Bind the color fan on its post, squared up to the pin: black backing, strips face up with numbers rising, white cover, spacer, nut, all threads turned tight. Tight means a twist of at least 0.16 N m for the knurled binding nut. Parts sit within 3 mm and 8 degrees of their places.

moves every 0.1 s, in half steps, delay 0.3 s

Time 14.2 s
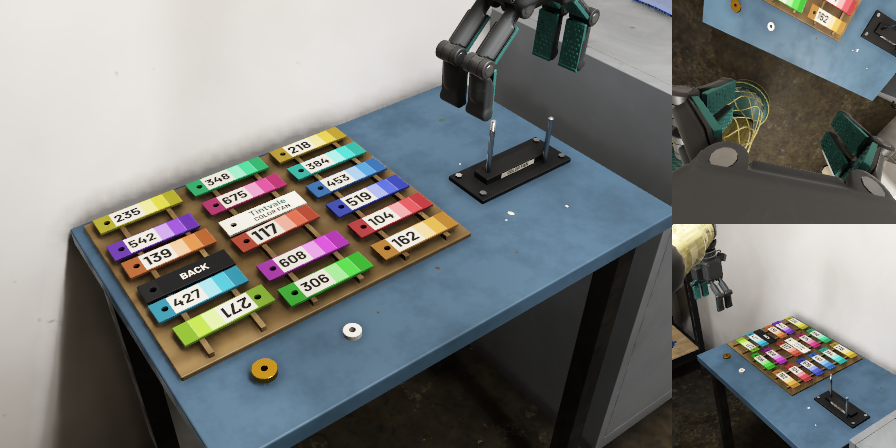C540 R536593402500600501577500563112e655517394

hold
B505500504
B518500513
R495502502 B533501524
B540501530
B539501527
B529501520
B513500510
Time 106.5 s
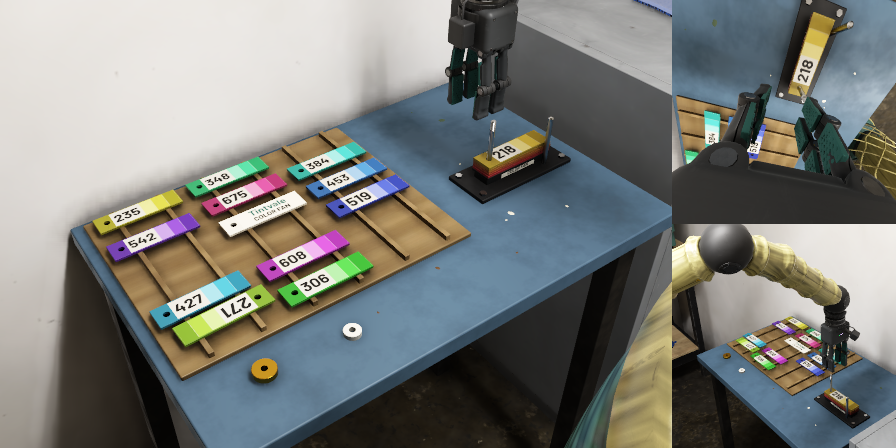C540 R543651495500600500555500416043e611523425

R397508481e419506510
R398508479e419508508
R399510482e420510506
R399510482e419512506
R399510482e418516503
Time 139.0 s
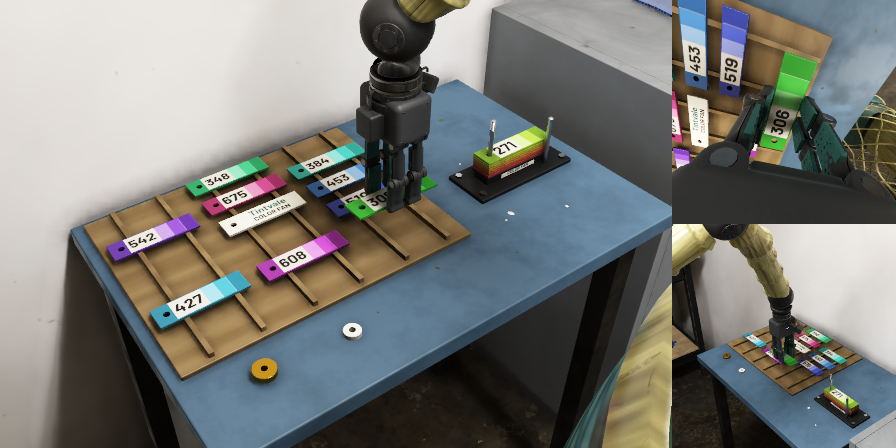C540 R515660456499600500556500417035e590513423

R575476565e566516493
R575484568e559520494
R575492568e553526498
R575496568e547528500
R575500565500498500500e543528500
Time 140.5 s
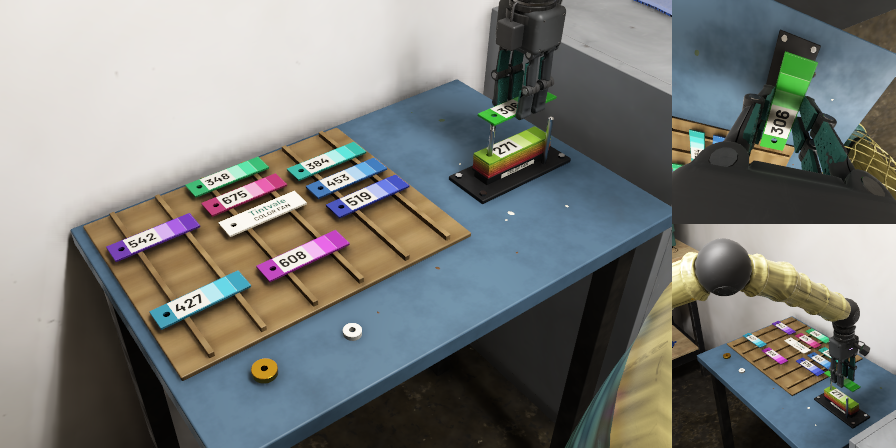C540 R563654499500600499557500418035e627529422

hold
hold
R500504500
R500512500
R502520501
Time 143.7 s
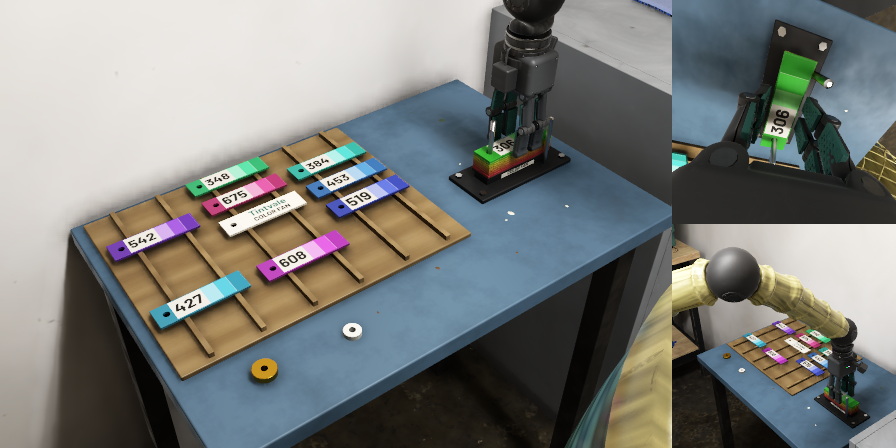C540 R563670498500600500555500416043e623536427

R488418496e514466480
R471426496e497468487
R446450495e470476501
R423478497e444488514
R405500496e428498522
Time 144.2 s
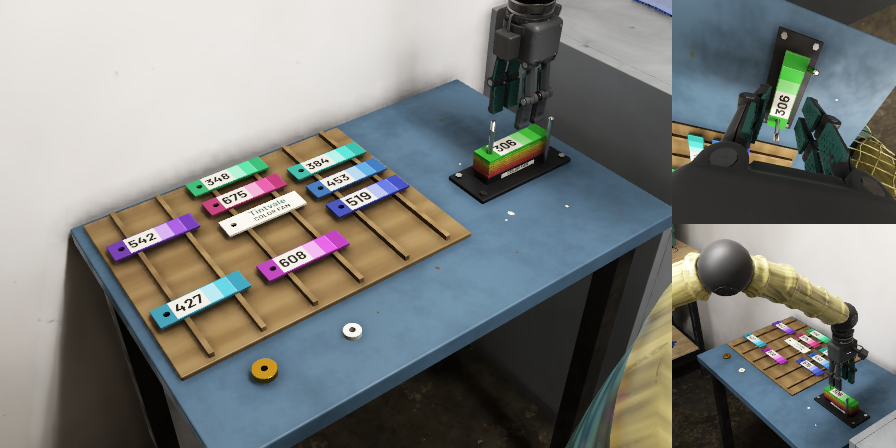C540 R562655498500600500555501416043e626530423

R399512495e417504525
R399514495500500500500e416508524
R399514495e418510521
R401516496e417510518
R399516495e418512516
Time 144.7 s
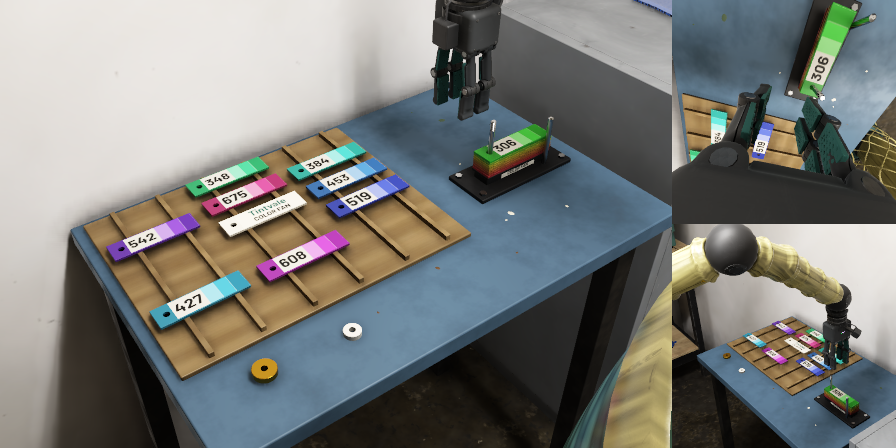C540 R538653497501600500555500416043e610526426

R396512496e417514514
R397512495e416518511
R397512495e416520506
R399514495e417522505
R399514495e418524503
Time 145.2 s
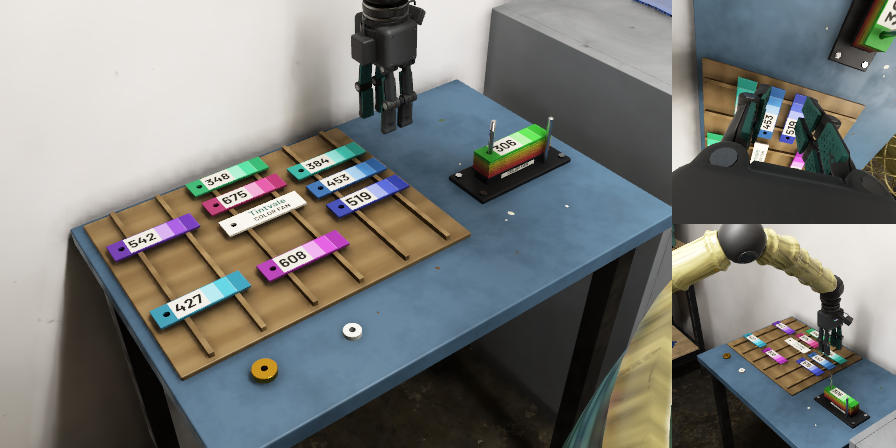C540 R510657496501600500555499416043e586529431

R399512495e417526500
R397512495e418532498
R399514495e417536496
R398514497e416538493
R401518496e419544492
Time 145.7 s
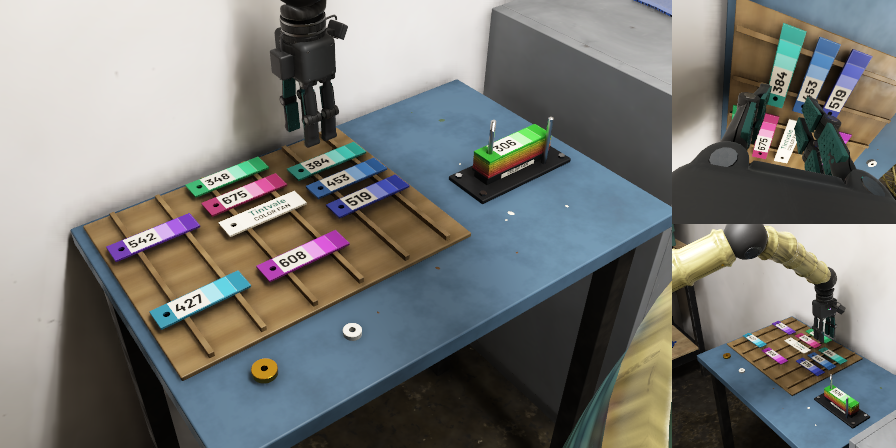C540 R482661495500600500555500416043e562536432

R406524495e420550490
R426534496e436548490
R456540498e460542495
R482534500
R497520501
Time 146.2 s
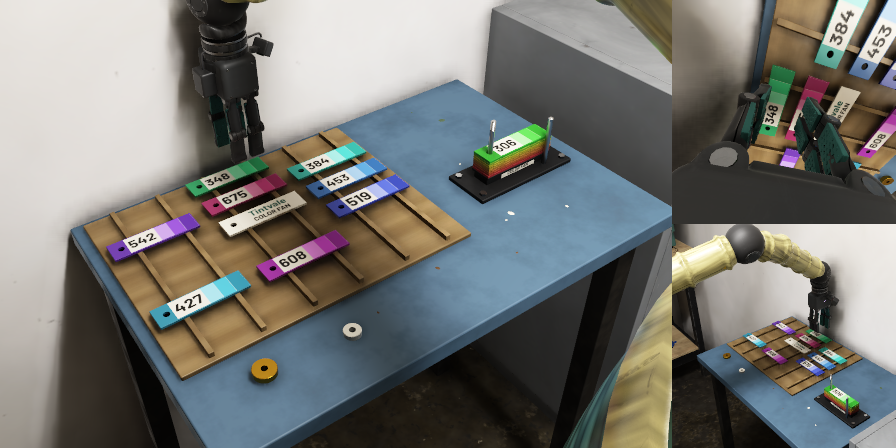C540 R455667494500600500555499416043e538548430

R500506500
R501502498
hold
hold
R500500500
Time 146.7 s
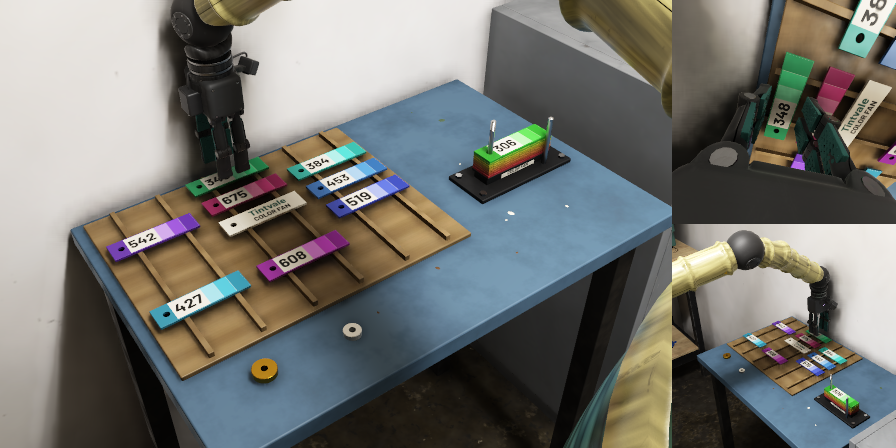C540 R451673494500600500555500416043e532555429

R499508497
R500516496
R499522497
R499520497
R499514497
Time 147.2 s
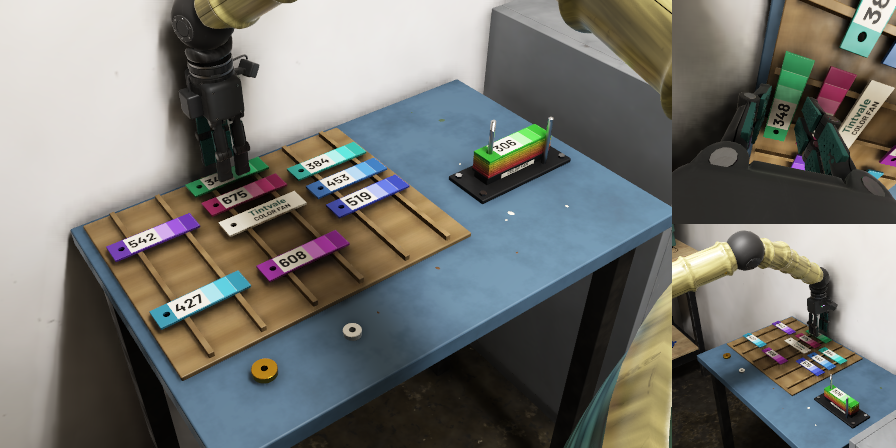C540 R451675494500600500555500416043e532555429

R499506497
hold
R500500500
hold
hold
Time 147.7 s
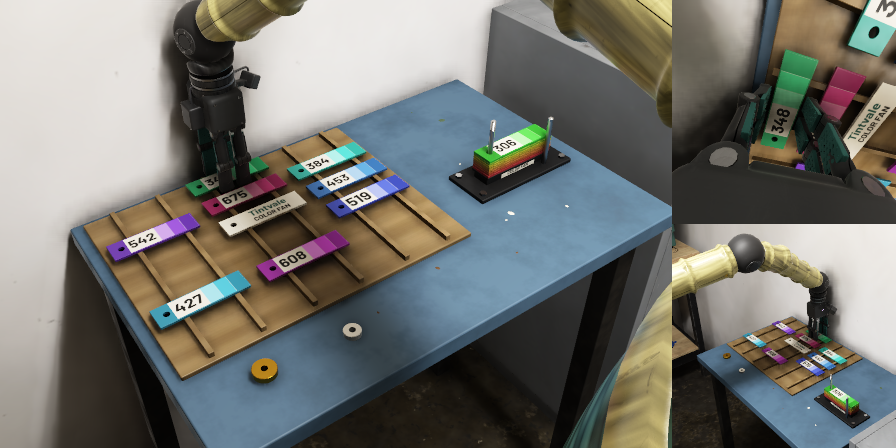C540 R451679493500600500555500416044e531558429

R499498497500500500485
hold
hold
R500500500
R500496500
R503482499500500500492
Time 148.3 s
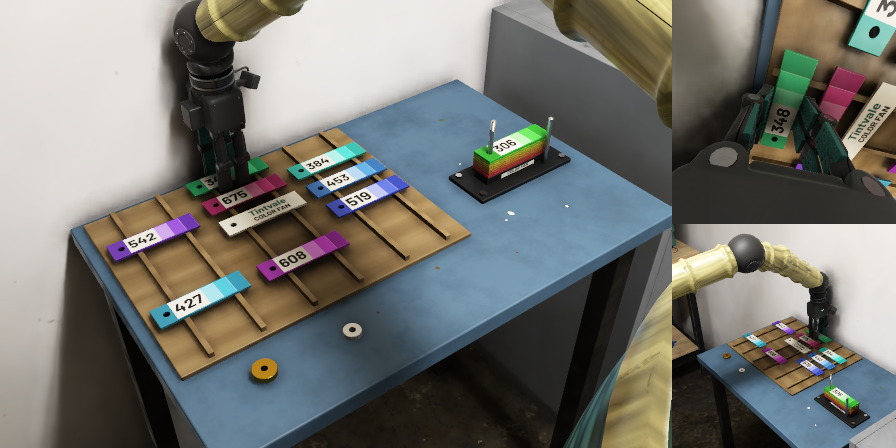C540 R451679493500600500555500416036e531558429

R507464499
R522454500e529464504
R543454500e549458509
R571464502
R590470504
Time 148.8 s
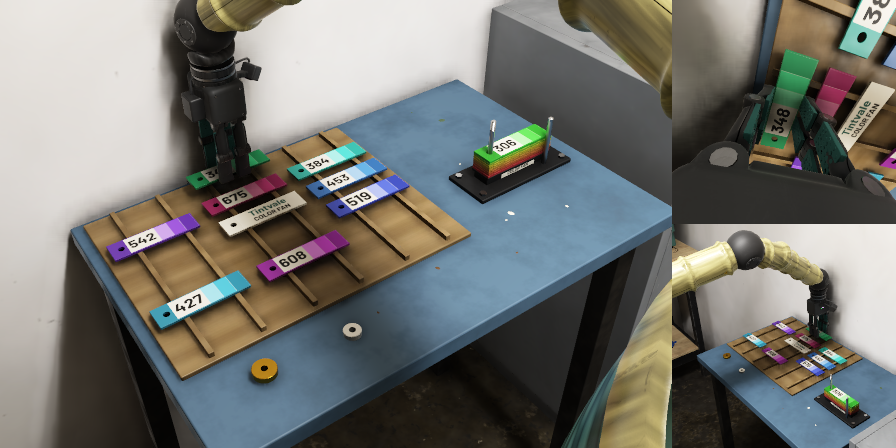C540 R452674494500600500555500416035e532555429

R600472502
R602470503e586456508
R602472503499498497500e589462505
R604472504
R603472505
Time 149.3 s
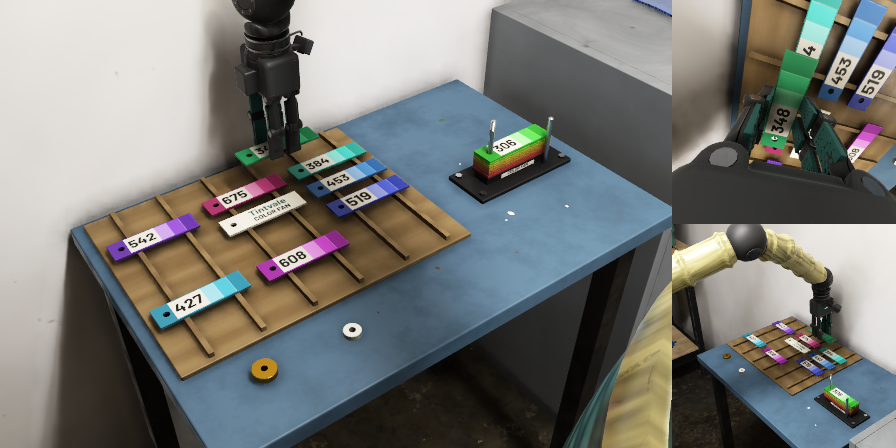C540 R474665494499600500555501416035e551541432

R601472505
R602472503e591476493
R604472504
R604472504500498500500
R603474505
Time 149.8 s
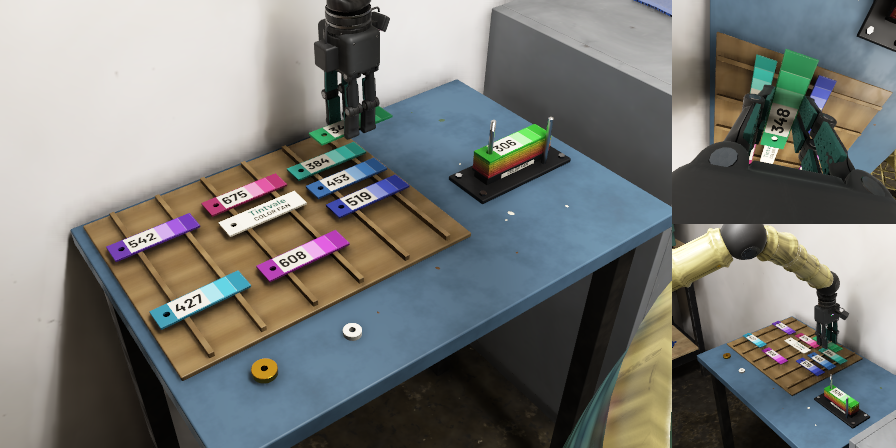C540 R503657496500600500556500417035e575531432

R604480504e589490485
R606486505499500497500e589498485
R607492505e585502483
R605496506e582506481
R599498504e577508481
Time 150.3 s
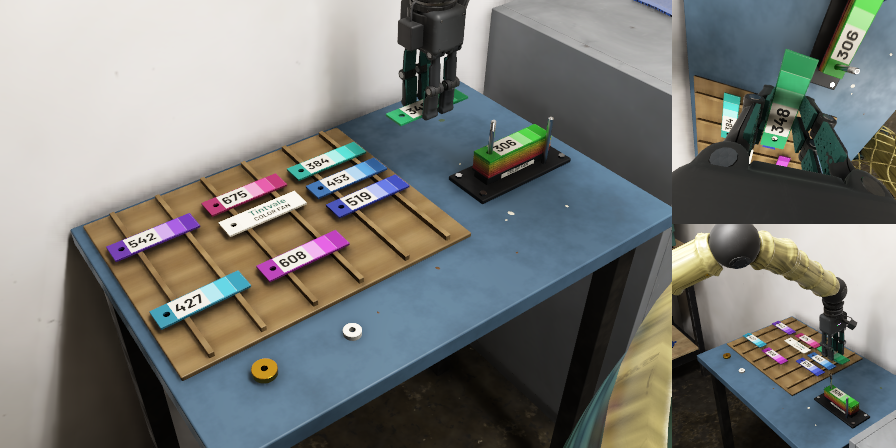C540 R532651497499600501556501417035e601526428

R590502504
R568508503
R546512503
R521512502
R505508498
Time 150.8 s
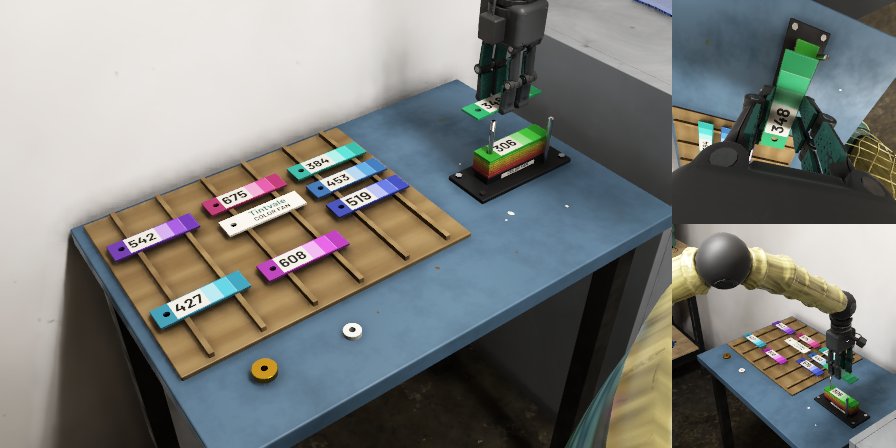C540 R559651498500600500556500417035e624527423

R499502497
hold
R497498496500498500500
hold
hold
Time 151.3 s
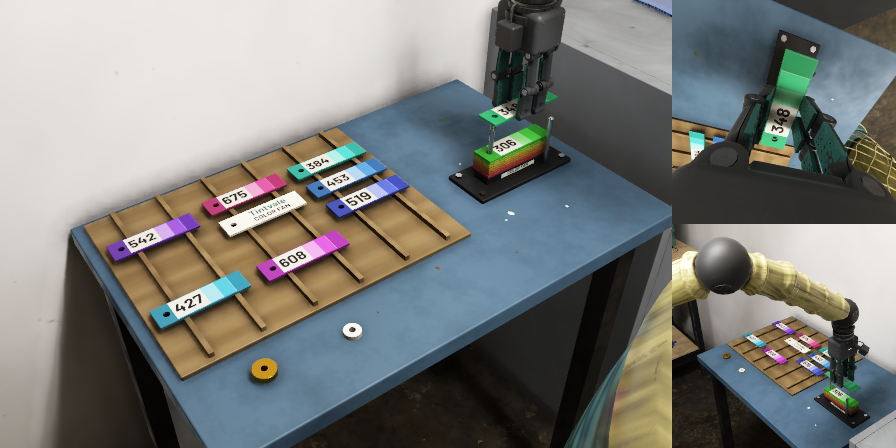C540 R563654499500600500556500417035e627528422

hold
R498502499
R498506499
R498508499
R499510497e503510504
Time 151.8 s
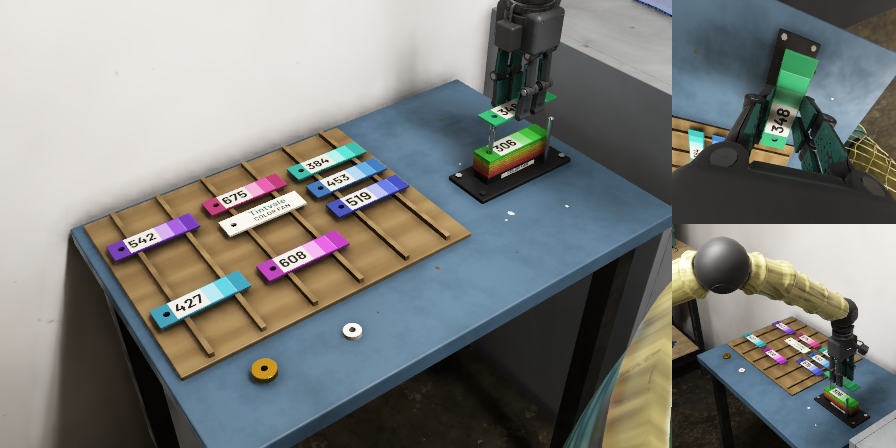C540 R563654498500600500557500418035e627529422

R499518497e502514505
R501528498e496516507
R500536500500502500500e493518510
R499544497500504500500
R499540497502504501500
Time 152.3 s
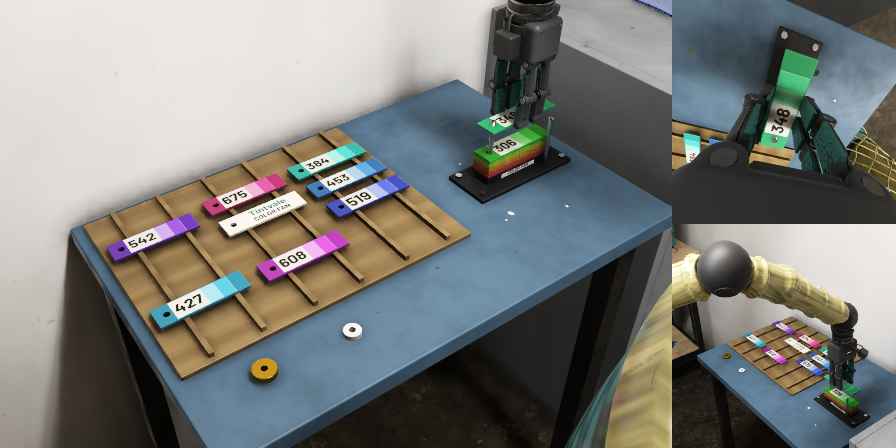C540 R563658498500600500557500418035e627531423

R499530497
R499516497
R498506499
hold
R499500497500502500500
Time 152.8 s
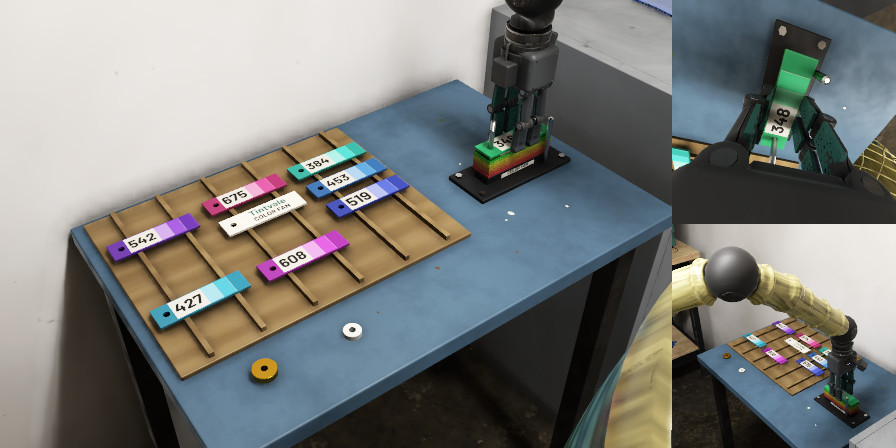C540 R563669498500600500555500417035e624535426

hold
hold
R500498500500500500510
R500498500500500500508
hold
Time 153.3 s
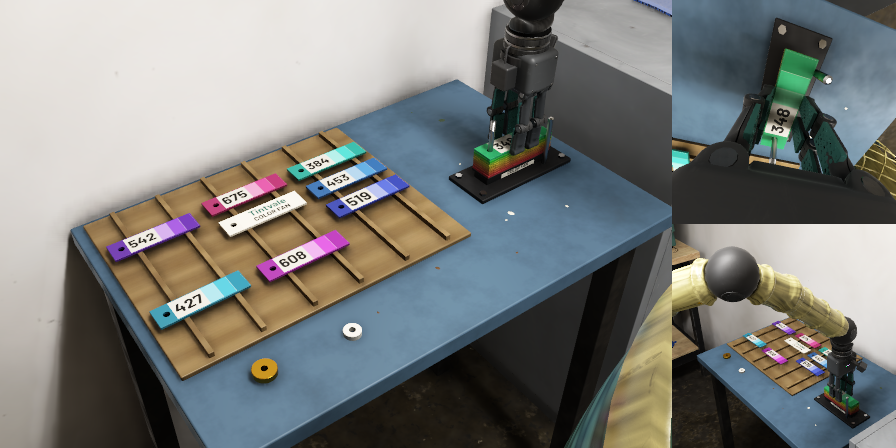C540 R563669498500600500555500416035e623535426

hold
R499498497
R499496497
R498492499
R498474499e510492494
R498452499e516482486
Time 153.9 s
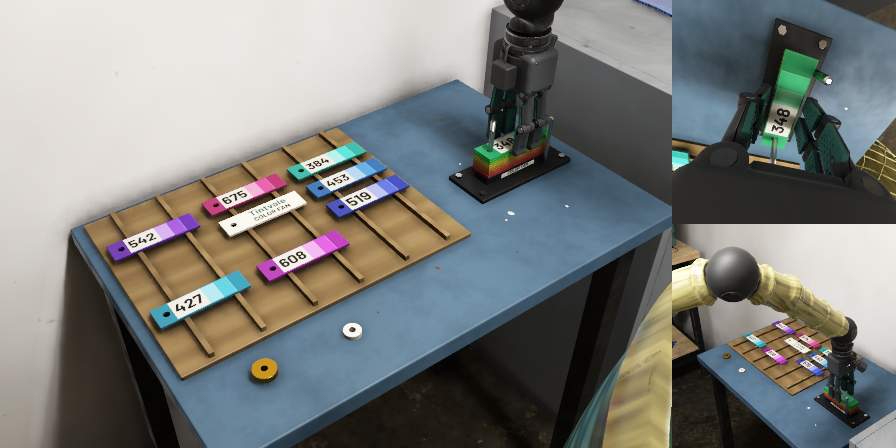C540 R563669498500600500555500416044e623535426

R494430499e514470482
R483420498e505464482
R464434500e487470491
R453460500e471482503
R457482500e469492509
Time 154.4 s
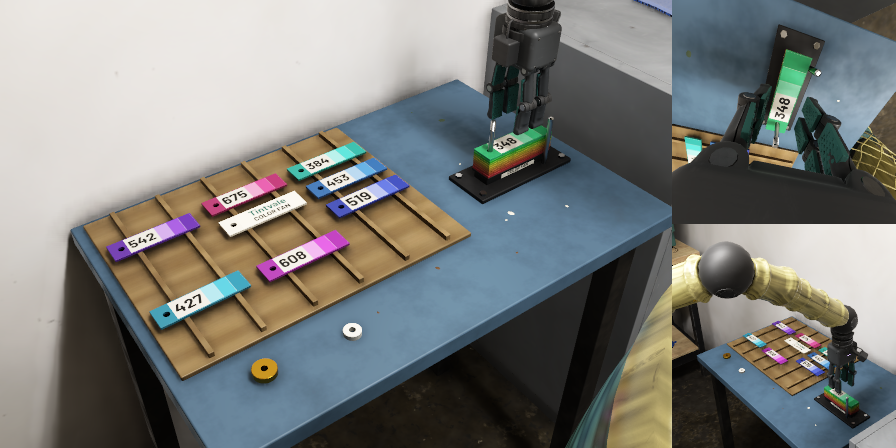C540 R562657498500600500555501416043e626531424

R466496501e475500510
R462502501e469504513
R449506503e456504516
R426514505e435508521
R408518505e420510524
